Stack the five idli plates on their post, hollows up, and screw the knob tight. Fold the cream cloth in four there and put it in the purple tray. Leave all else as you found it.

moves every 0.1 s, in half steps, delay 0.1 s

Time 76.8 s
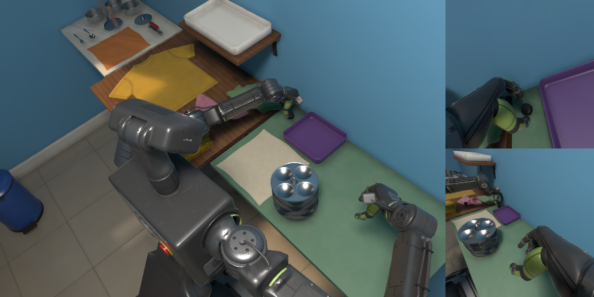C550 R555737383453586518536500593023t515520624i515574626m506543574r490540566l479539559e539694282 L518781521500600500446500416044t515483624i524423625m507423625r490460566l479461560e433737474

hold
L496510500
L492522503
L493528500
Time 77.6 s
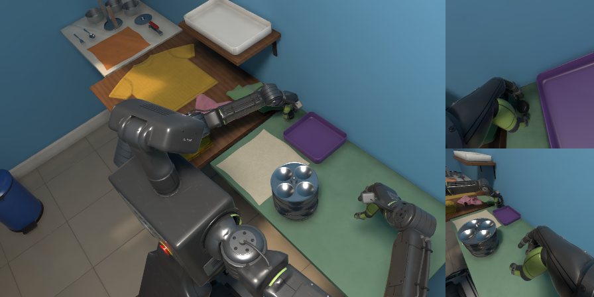C550 R555737383453586518536500593023t515520624i515574626m506543574r490540566l479539559e539694282 L517788522500600500446500416036t515479624i524428625m507427625r490460566l479461560e432739473

L497502499t500496500i500505500m500505500
Li500505500
Lt500496500i500505500m500505500
Lt500501500i500505500m499500500
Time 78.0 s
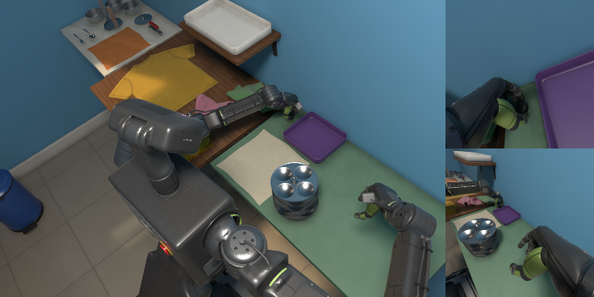C550 R555737383453586518536500593023t515520624i515574626m506543574r490540566l479539559e539694282 L517789522500600500446500416028t515475624i524433625m507432625r490460566l479461560e432739472

Li500505500
Lt500495499i500502499m500503499
Lt501484496i499505498m500507498r500499498l500500498
Lt501482496m500508498r500500497l501500497
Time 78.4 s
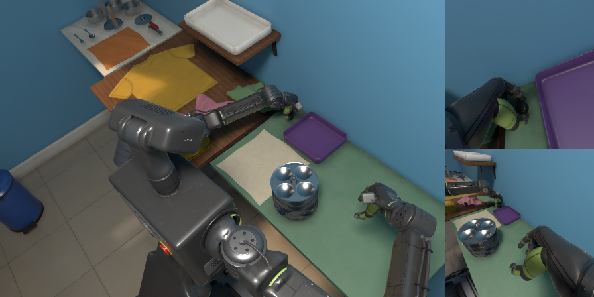C550 R555737383453586518536500593023t515520624i515574626m506543574r490540566l479539559e539694282 L517789522500600500446500416026t515476624i524436625m506433625r490460566l479461560e432739472

Lt501483495i499507498m500508497
Lt501483496i499508498m500509497r500500497l501499497
Lr500500497
Lt501483495m499510496l500500498
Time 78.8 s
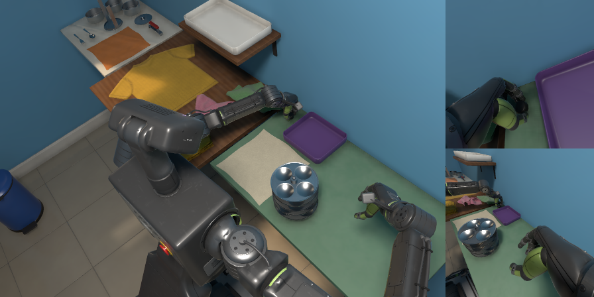C550 R555737383453586518536500593023t515520624i515574626m506543574r490540566l479539559e539694282 L517789522500600500446500416023t515473624i524436625m507433625r490460562l479460556e432739472

Li498509497r500500497l500500498
L497498502
L495500503t502481494m500510496r500499497l500499498
Ll500499498
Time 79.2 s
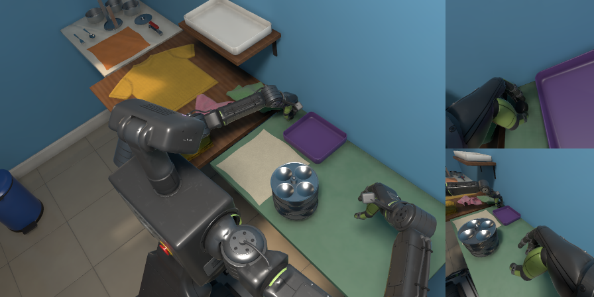C550 R555737383453586518536500593023t515520624i515574626m506543574r490540566l479539559e539694282 L517789522500600500446500416023t515473624i523437625m506434625r490460559l479460554e432739473

Lr500499498l500499498
Lr500499498
hold
L496494498
L495478496r499498499l500499499
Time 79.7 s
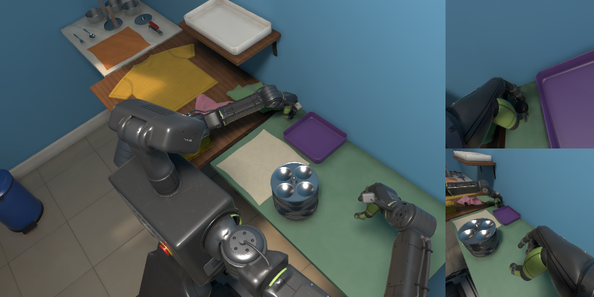C550 R555737383453586518536500593023t515520624i515574626m506543574r490540566l479539559e539694282 L517789522500600500446500416023t516473624i523436625m506434625r490458556l478459552e432740473

L493460488500498500500
L492444465500494500500e488496510
L493438440500490500500
L495436425500486500500t501478493i499511497m499512496
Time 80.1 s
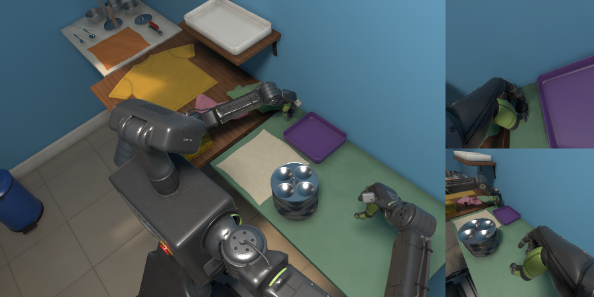C550 R555737383453586518536500593023t515520624i515574626m506543574r490540566l479539559e539694282 L516778515500600501449500414023t516473624i523436625m506434625r490457556l478458551e429739474

L496438418500486500500t501476492i499512496m499512495
L497440417500486500500
L497440417498486501500i498511496
L496440415498486501500
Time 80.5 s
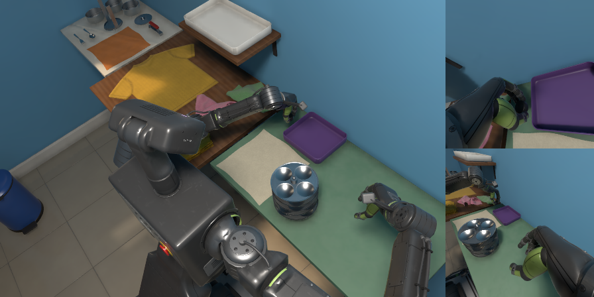C550 R555737383453586518536500593023t515520624i515574626m506543574r490540566l479539559e539694282 L516765497500600501459501409022t515473624i524437625m506434625r490457556l478458551e432741472

L496440415498484501500
L495442413498484501500e543490482
L496446415498486501500e541470498
L499456423500488500500e530424536
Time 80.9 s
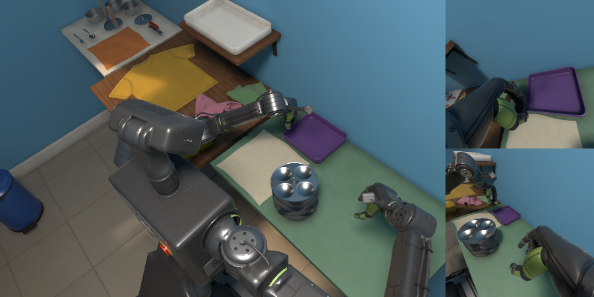C550 R555737383453586518536500593023t515520624i515574626m506543574r490540566l479539559e539694282 L515753478500600500469500405022t515473624i524437625m506434625r490457556l478458551e440738469

L497466436500488500500e525382558
L492470442499486503500e528370548
L492466427497484502500e544362524
L492462413498482501500e557364497
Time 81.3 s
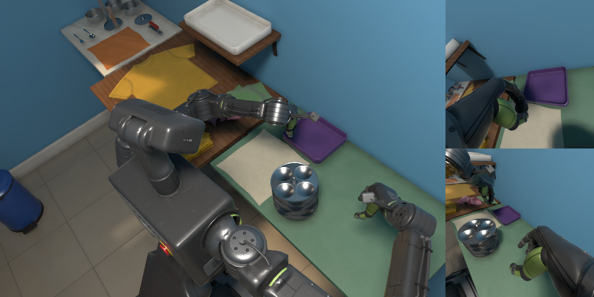C550 R555737383453586518536500593023t515520624i515574626m506543574r490540566l479539559e539694282 L515746463501600501479501402022t515473624i524437625m506434625r490457556l478458551e446712479

L493464405498480501500e562376475
Re501502502 L493474403498478501500e564400455
L490488402499478503500e564426441
L493496405500480500500e559444437
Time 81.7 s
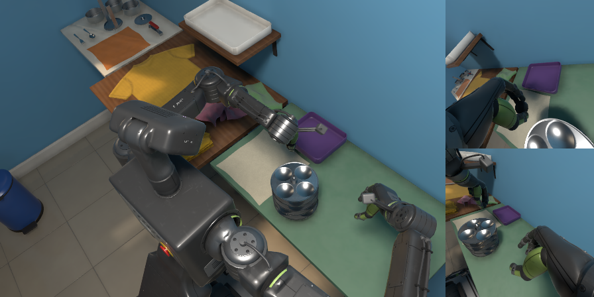C550 R555737383453586518536500593023t515520624i515574626m506543574r490540566l479539559e539694282 L514741442500600501494501400022t515473624i524437625m506434625r490457556l478458551e460690470

L493504414498482501500e554468435
L494502423498484501500e546474438
L495502435500486500500e537486446
L497500450500490500500e527492457
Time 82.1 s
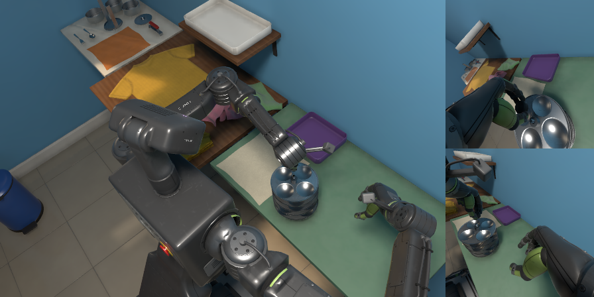C550 R555737383453586518536500593023t515520624i515574626m506543574r490540566l479539559e539694283 L514742425500600501507501400022t515473624i524437625m506434625r490457556l478458551e469684458

L496500472e514496477
Le505498492
hold
hold
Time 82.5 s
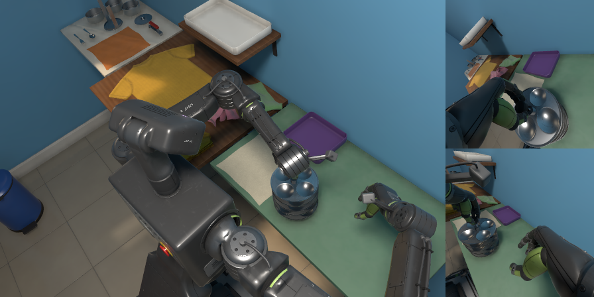C550 R555737383453586518536500593023t515520624i515574626m506543574r490540566l479539559e539694283 L513743421500600500509500400022t515473624i524437625m506434625r490457556l478458551e471684455

hold
hold
hold
L501500497
L503504498
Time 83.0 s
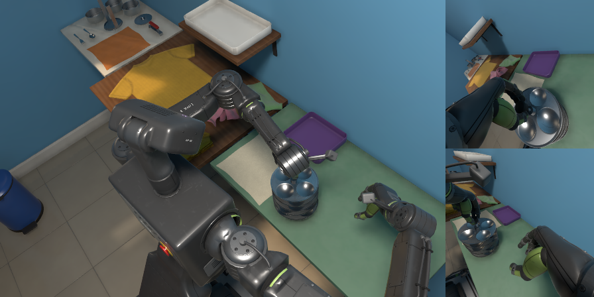C550 R555737383453586518536500593023t515520624i515574626m506543574r490540566l479539559e539694282 L514743421500600500509500400022t515473624i524437625m506434625r490457556l478458551e471684455

L500506500
L497508499
L497508499
L497508499
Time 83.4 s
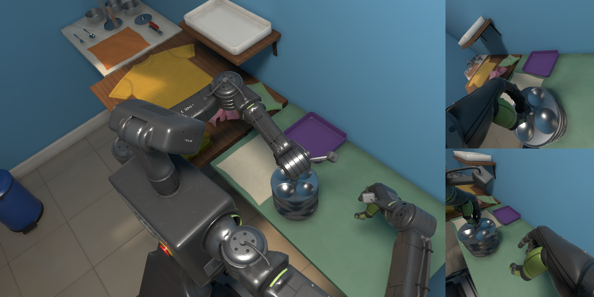C550 R555737383453586518536500593023t515520624i515574626m506543574r490540566l479539559e539694282 L514745421500600500509500400022t515473624i524437625m506434625r490457556l478458551e472685454

L496508500
L496508500
L497508499
L497508499
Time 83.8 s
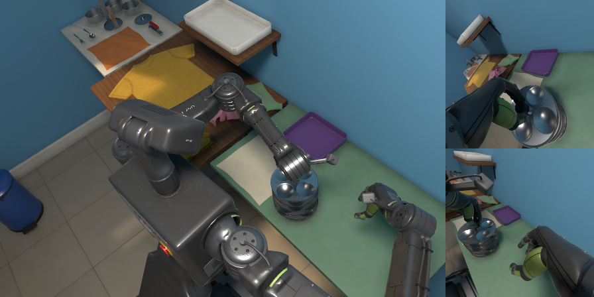C550 R555737383453586518536500593023t515520624i515574626m506543574r490540566l479539559e539694282 L514747421500600500509500400022t515473624i524437625m506434625r490457556l478458551e472686454

L497498499
hold
hold
L496498500
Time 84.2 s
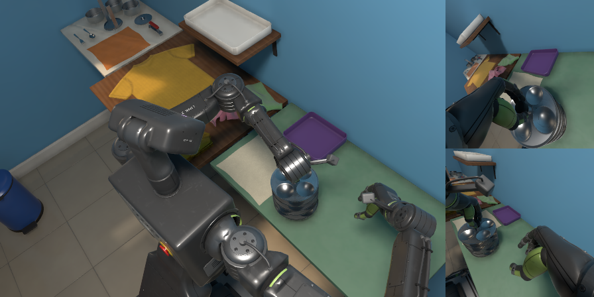C550 R555737383453586518536500593023t515520624i515574626m506543574r490540566l479539559e539694283 L514747421500600500509500400022t515473624i524437625m506434624r490457556l478458551e472686454

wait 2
L496498500500502500500
L497500499499530498500
L496502498499568498500
L494502499498588501500
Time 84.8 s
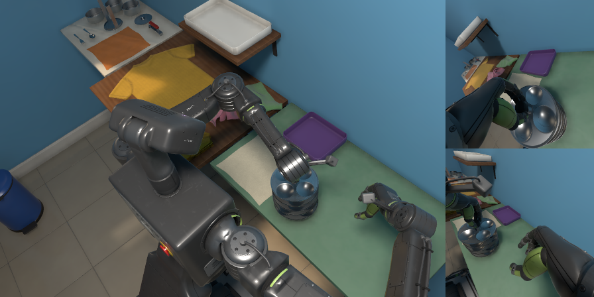C550 R555737383453586518536500593023t515520624i515574626m506543574r490540566l479539559e539694283 L514747421500600500493500400022t516473624i524437625m505434624r490457556l478458551e469685458

L494502499499592503500
L494502499498592501500
L494504499498592501500
L493504497498594501500
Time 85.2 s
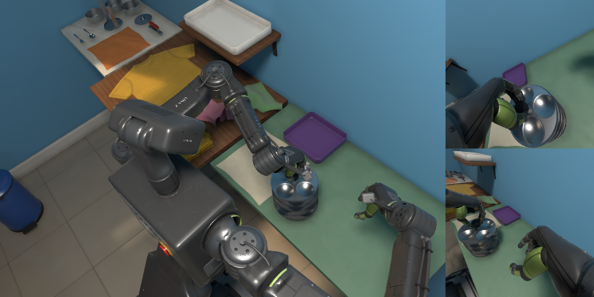C550 R555737383453586518536500593023t515520624i515574626m506543574r490540566l479539559e539694283 L514747420500600500431500428022t516473624i524437625m505434624r490457556l478458551e459681469

L492502498498594501500t499476492
L492504498498594501500
L492504498498594501500
L490504499498594501500
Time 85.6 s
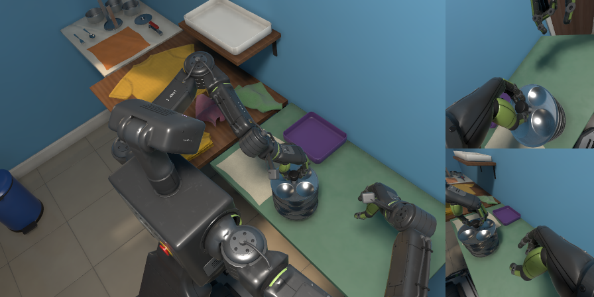C550 R555737383453586518536500593023t515520624i515574626m506543574r490540566l479539559e539694282 L514747420500600501401500489022t515472624i524437625m505434624r490457556l478458551e445682481

L490504499497592502500
L491504501495590503500
L493504500493586504500
L493504500497590502500
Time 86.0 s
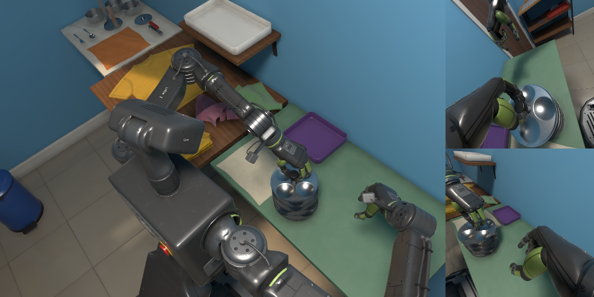C550 R555737383453586518536500593023t515520624i515574626m506543574r490540566l479539559e539694282 L513747420499600500416499554022t514472624i524437625m505433624r490457556l478458551e439683484

L494504502499598498500t503477493m500514496
L496504500499600498500
L497502502498598501500
L497504502498594501500
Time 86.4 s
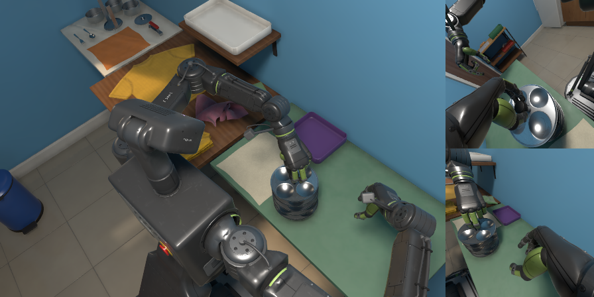C550 R555737383453586518536500593023t515520624i515574626m506543574r490540566l479539559e539694282 L513747421501600501472499596022t515473624i524437625m505434625r490457556l478458551e446695481

L497504502498594501500
L497502502499594503500
L499502503499594503500
L499504503501594502500
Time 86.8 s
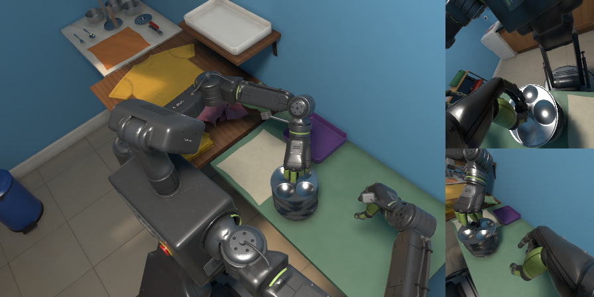C550 R555737383453586518536500593023t515520624i515574626m506543574r490540566l479539559e539694282 L513747421500600500540500592022t516473624i524437625m505435625r490457556l478458551e460699470

L499502503501592502500
L499502503501592502500
L501502502500594500500
L500502500501576502500
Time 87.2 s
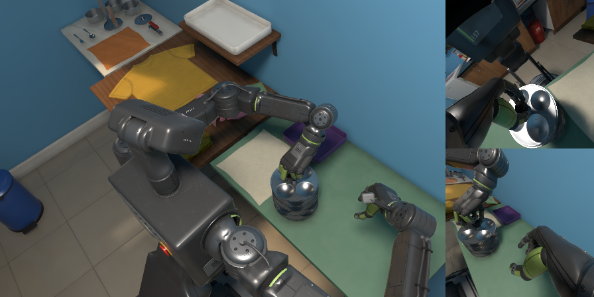C550 R555737383453586518536500593023t515520624i515574626m506543574r490540566l479539559e539694282 L513747421500600500590500544022t516473624i524437625m505435625r490457556l478458551e471698456

L498502501501538502500
hold
L497502499502502499500t499476492m501512495
hold
